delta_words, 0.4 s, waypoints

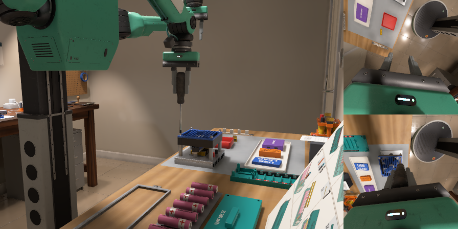R 29 66 951, -1 100 1, -97 -1 25, 29. L 96 -133 1276, 0 100 -1, -98 0 17, 45. Base. Camera 309, 0 15 99, 100 1 0

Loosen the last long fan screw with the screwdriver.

R right 1 down 2 near 1 tipaway 1 ccw 55 close 29 L right 1 B500499500
